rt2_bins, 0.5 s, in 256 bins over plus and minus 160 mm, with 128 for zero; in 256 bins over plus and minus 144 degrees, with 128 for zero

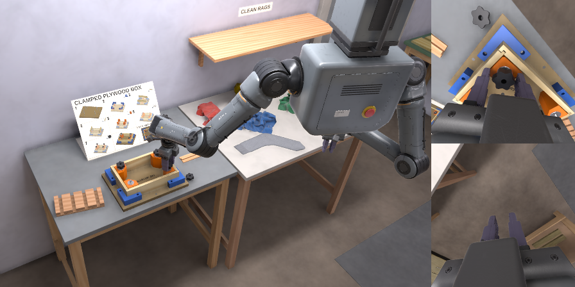R 231 -180 228, 0 0 -100, -23 -97 0, 22. L 341 532 110, 0 0 -100, -81 59 0, 47. Base. Camera -1039 720 1420, 74 -21 -64, -21 -97 8

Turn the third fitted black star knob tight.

0 128 128 128 128 128 128 195 128 128 129 128 128 139 128 128 128 128
